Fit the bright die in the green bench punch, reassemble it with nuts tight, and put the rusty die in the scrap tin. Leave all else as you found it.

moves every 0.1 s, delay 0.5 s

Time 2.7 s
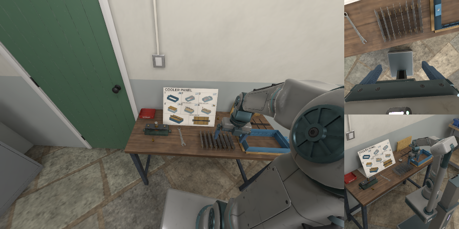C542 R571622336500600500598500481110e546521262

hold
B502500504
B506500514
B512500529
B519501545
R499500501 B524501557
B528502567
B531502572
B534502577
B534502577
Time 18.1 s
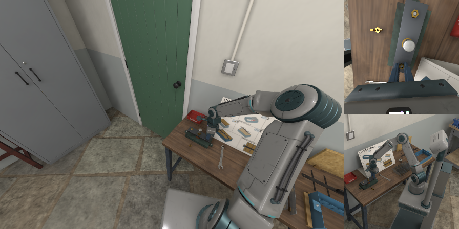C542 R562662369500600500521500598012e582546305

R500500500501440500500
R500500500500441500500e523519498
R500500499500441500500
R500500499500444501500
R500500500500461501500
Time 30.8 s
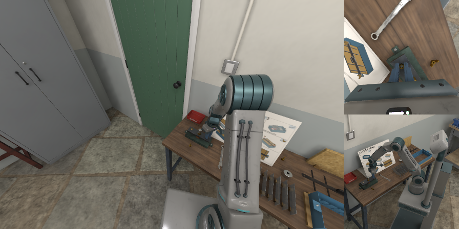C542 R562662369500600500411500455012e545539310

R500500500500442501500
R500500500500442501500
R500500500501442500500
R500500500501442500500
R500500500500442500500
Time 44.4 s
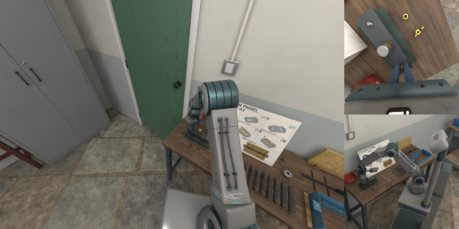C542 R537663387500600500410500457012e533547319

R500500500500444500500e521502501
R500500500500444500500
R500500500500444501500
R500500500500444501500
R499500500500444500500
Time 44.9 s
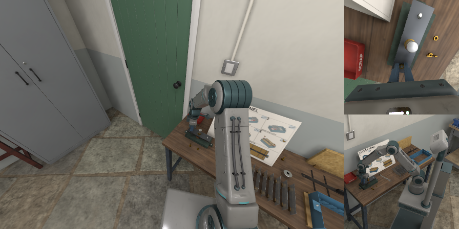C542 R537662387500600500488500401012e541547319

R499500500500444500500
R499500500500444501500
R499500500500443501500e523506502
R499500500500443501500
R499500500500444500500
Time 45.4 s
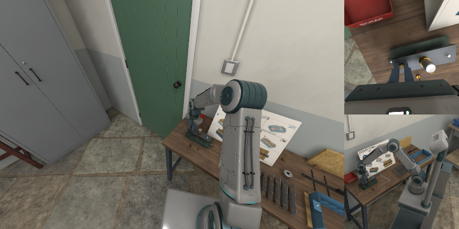C542 R537662387500600500577500437012e551548320

R499500500500444500500
R499500500500444501500
R499500500500444501500e523511502
R499500500500444501500
R499500500500444501500
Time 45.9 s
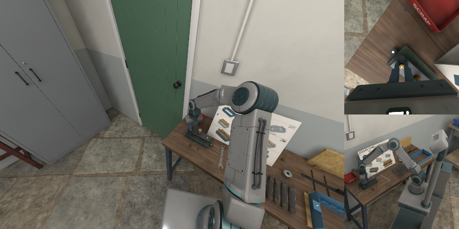C542 R537662387500600500595500532012e561551321

R498500500500444501500
R498500500500444501500
R498500500500444501500
R498500500500443501500e520516502
R498500500500443501500
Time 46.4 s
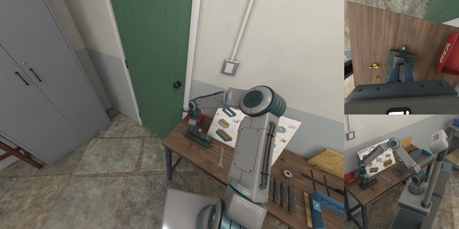C542 R537662387500600500524500597012e571555322

R498500500500444501500
R498500500500444501500
R498500500500444501500e517517502
R498500500500447501500
R498500500500463501500
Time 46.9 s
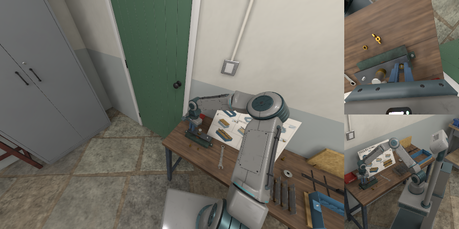C542 R537662387501600500430501572012e580562323

R498500500500481501510
hold
hold
hold
R500500500500500500500
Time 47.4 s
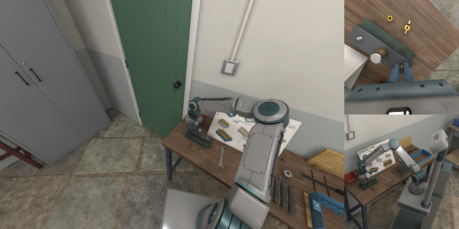C542 R537662387501600500401501484012e588570324

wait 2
R500500499500523500500
R501500499500547500500
R500500499500558500500e488485497
R500500500500559500500
R500500500500559500500
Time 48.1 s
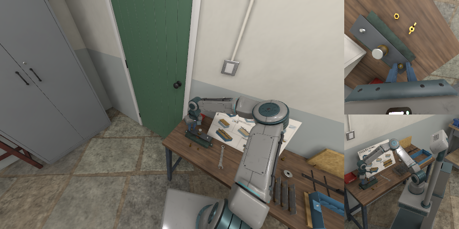C542 R537662387500600500403500475022e589571324

R500499500500559500500
R500500500500559500500e484486498
R501500500499558500500
R500500500499558500500
R500499500500559500500
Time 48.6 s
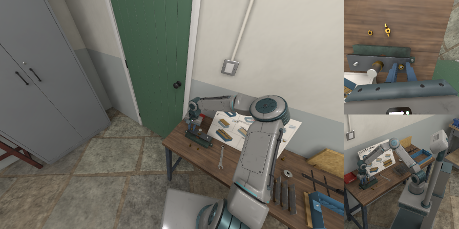C542 R537662387500600500417500555022e584565323

R500499500500559500500
R500500500500559500500e482490498
R500500500499558500500
R500500499499558500500
R501500500500559499500
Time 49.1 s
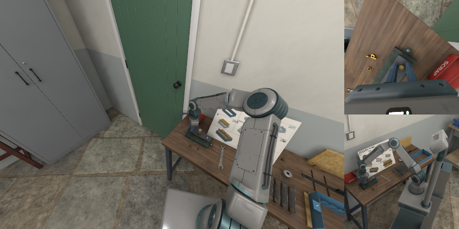C542 R537663387500600500496500600022e575558322

R500500500500559499500
R500500500500558500500
R500499500500558500500e483495498
R501500500500559500500
R500500500500559500500
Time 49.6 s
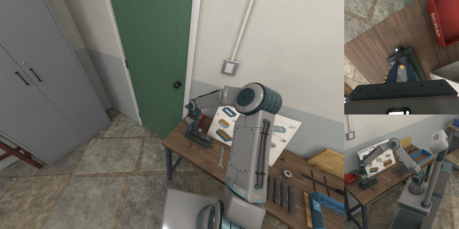C542 R537662387499600500585501553022e565552321

R500500500500558500500
R500500499500558500500
R501500500500559500500
R500499500500559500500
R500499500500558500500e483499499
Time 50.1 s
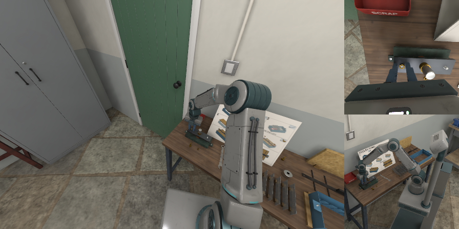C542 R537662387500600500588500453022e554549320

R500500500500558500500
R501500500500559500500
R500500500500559500500
R500500500499558500500
R501500500499554500478
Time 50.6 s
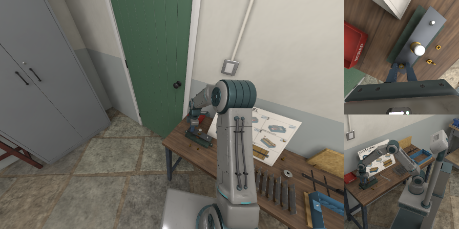C542 R537662387500600500493500400022e544547319

R500500500500535500500
R500500500500514499500
hold
R500500500500496500500e505499500
R500500500500476500500e513498500
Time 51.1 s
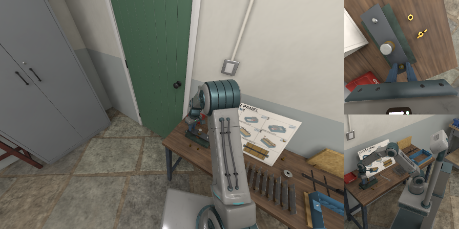C542 R537662387499600500410499456022e534547319

R500500499500454500500
R500500500500443500500
R500500500500441501500
R500500500500440501500
R501500500500440501500
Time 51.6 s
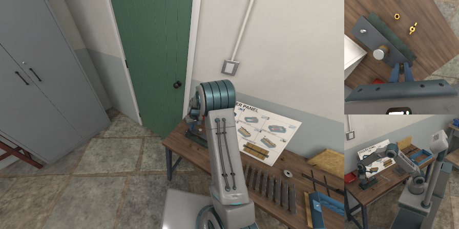C542 R537662387500600500404500472012e531547319

R501500500500441500500
R501500500500441500500
R500500500500440501500
R500500500500440501500e524503502
R500500500500441500500
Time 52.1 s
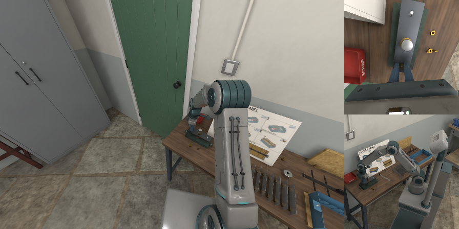C542 R537662387500600500474500403012e540547319

R500500500500441500500
R500500500500440501500
R500500500500440501500
R500500500500440501500e523508502
R500500500501441500500
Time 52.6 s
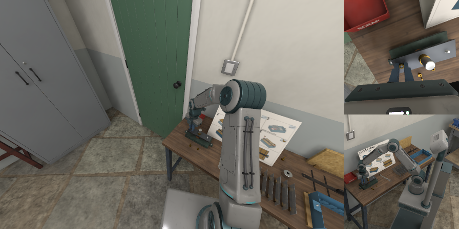C542 R537662387500600500572500431012e550548320

R500500500501441501500
R500500500500440500500
R500500500500440500500
R500500500500440500500e523513503
R500500500500441501500
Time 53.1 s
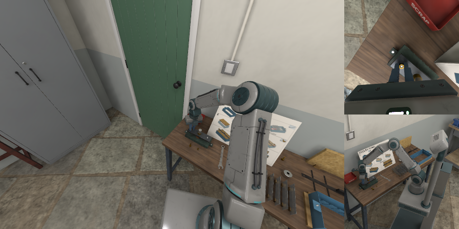C542 R537662387500600500598500519012e561551321

R499500500500441501500
R499500500500440500500
R499500500500440500500
R499500500500440501500e520517502
R500500500500440501500
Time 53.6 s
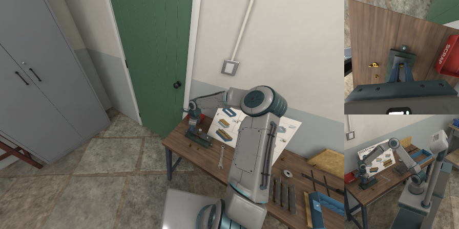C542 R537662387500600500520500598012e572555321

R500500500500441501500
R500500500500441501500
R500499500500440501500e517518502
R500499500500444500500
R500499500501461500500
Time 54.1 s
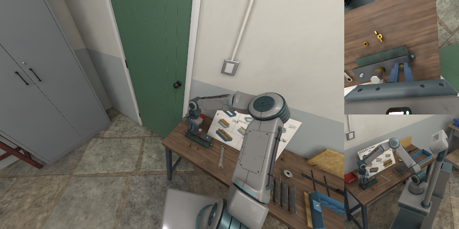C542 R537662387500600500424500565012e581563323

R500499500501481501510
R500499500500494501500
hold
hold
hold
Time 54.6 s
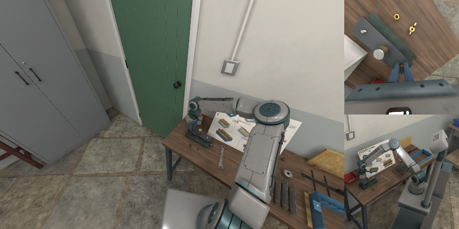C542 R537662387500600500405500469012e589571324

hold
R500501499500523499500e496495500
R500501499500546499500
R500500500500558500500
R500499500500559500500
R500499500500559500500e485485498
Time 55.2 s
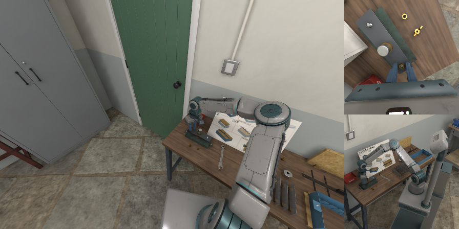C542 R537662387499600500408499460022e591572324

R500500500500558500500
R500500500500558500500
R500499500500559500500
R499499500500559500500
R500500500499559500500e483488498
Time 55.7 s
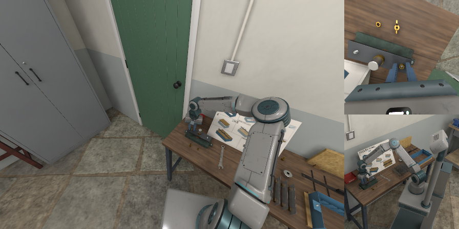C542 R537662387500600500405500532022e585566323

R500500500499559500500
R500500500500559500500
R500500500500558500500
R500500499500558500500e482491498
R500500500499559500500
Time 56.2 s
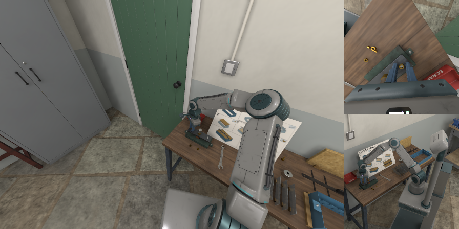C542 R537662387500600500480500598022e576558322

R500500500499559500500
R500499500500558500500
R500500500500558499500
R500500500500559499500
R500500500500559500500e483495499
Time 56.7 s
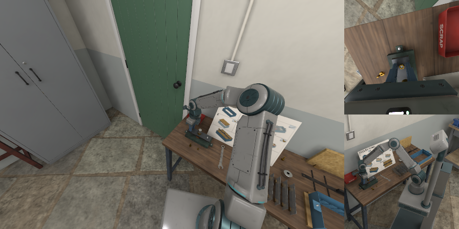C542 R537662387500600500568500574022e567553321

R501499500500558500500
R501500500500558500500
R499500500500559500500
R500500499500559500500
R501500499500559500500
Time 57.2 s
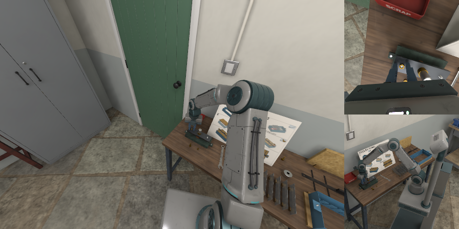C542 R537662387500600500595500467022e555549320

R500500500500558500500
R499500500500558500500e483500499
R500499500500558500500
R501500500500559500500
R500500500500555500478
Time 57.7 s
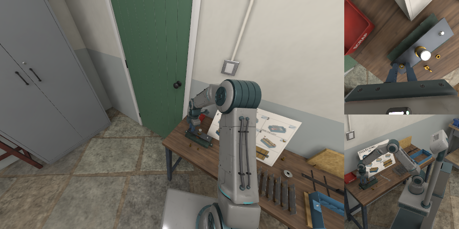C542 R537662387500600500519500402022e546547319

R500500500500535500500
R500500500500514500500
hold
R500500500500496500500
R500500500500475500500
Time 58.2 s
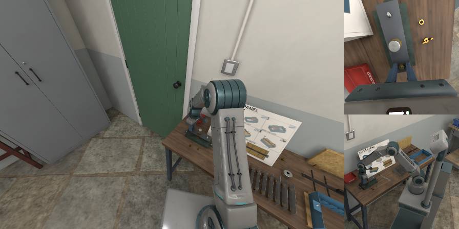C542 R537662387500600500424500435022e536547319

R500500500500454500500
R500500500500443500500e521499501
R500500500500441500500
R500500500500440500500
R500500500500440500500
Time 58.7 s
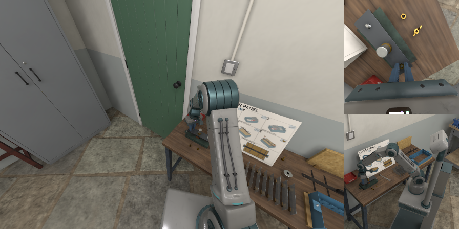C542 R537662387500600500408500460012e533547319

R500500500500440500500
R500500500500441501500
R500500500500441501500e524503502
R500500500500440500500
R500500500500440500500
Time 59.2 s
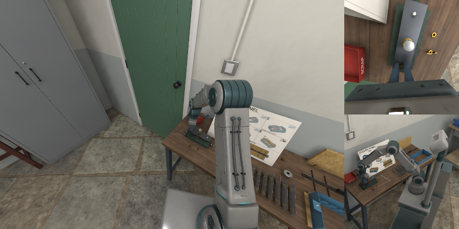C542 R537662387500600500479500402012e542547319

R500500500500441500500
R500500500500441500500
R500500500500440501500e523508502
R500500500500440501500
R500500500500440500500
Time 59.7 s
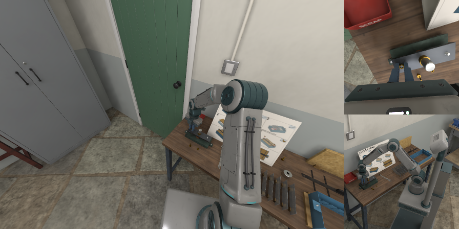C542 R537662387500600500576500435012e552548320

R500500500500441500500
R500500500500441500500e523511502
R500500500500440501500
R500500500500440501500
R500500500501441501500
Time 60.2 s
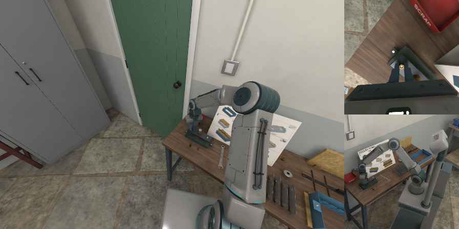C542 R537662387500600500597500524012e563551321

R500499500501441500500
R500499500500440500500
R500499500500440500500e520517503
R500499500500440501500
R500499500500441501500
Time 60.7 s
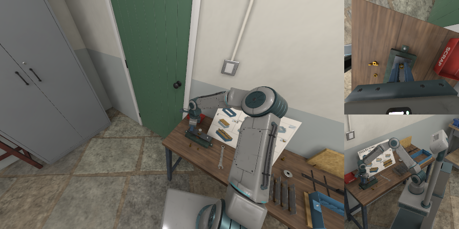C542 R537662387500600500515500599012e574557322

R500499500501441501500
R500499500501440501500
R500499500500440500500e515519503
R500499500500444500500
R500499500500461500500
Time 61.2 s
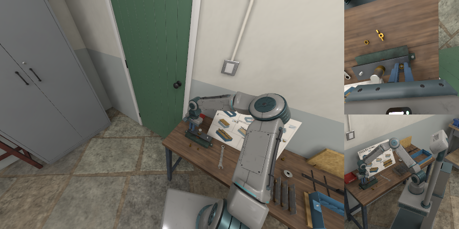C542 R537662387500600500421500561012e583564323

R500499500500481500510
R500499500500494500500
hold
hold
hold
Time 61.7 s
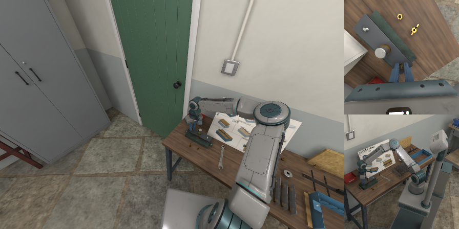C542 R537662387500600500408500461012e591573324

hold
R500500500500523500500
R500500500500546500500e492488498
R499500500500558500500
R500500500500559500500
R500500500500559500500
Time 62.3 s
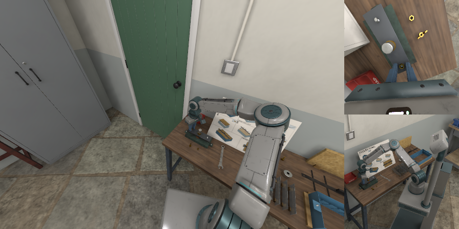C542 R537662387500600500416500446022e592574324

R500499500500558500500e486485497
R500500500500558500500
R500500500500559500500
R500500499500559500500
R500499499500558500500e483487498
